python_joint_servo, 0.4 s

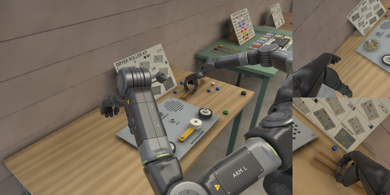R joints 78 48 -101 63 80 -32 18, 619 -379 20, 0 0 -100, 100 8 0, 25, tips 15 24 124, 24 64 125, 7 64 125, -10 40 66, -21 39 59. L joints 58 73 -28 109 81 -86 14, 439 379 304, 0 0 -100, -97 25 0, 96, tips 15 12 123, 21 -106 124, 4 -106 125, -13 -107 122, -28 -104 102. Torso joints 361. Base. Camera -23 797 774, 56 -65 -52, -76 -65 -1
right.servo_j([1.355, 0.844, -1.756, 1.096, 1.388, -0.560, 0.322])
right.gripper.move(0.025)
right.move_thumb(0.015, 0.024, 0.124)
right.move_index(0.024, 0.064, 0.125)
right.move_middle(0.007, 0.064, 0.125)
right.move_ring(-0.010, 0.040, 0.066)
right.move_little(-0.021, 0.039, 0.059)
left.servo_j([1.007, 1.276, -0.487, 1.895, 1.417, -1.500, 0.244])
left.gripper.move(0.096)
left.move_thumb(0.015, 0.012, 0.123)
left.move_index(0.021, -0.106, 0.124)
left.move_middle(0.004, -0.106, 0.125)
left.move_ring(-0.013, -0.107, 0.122)
left.move_little(-0.028, -0.104, 0.102)
torso.move(0.361)
base.move(0.000, 0.000, 0.000)

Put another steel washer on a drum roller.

right.servo_j([1.369, 0.854, -1.753, 1.112, 1.384, -0.576, 0.327])
right.gripper.move(0.007)
right.move_thumb(0.016, 0.034, 0.122)
right.move_index(0.023, 0.061, 0.124)
right.move_middle(0.007, 0.058, 0.124)
right.move_ring(-0.010, 0.040, 0.063)
right.move_little(-0.021, 0.040, 0.056)
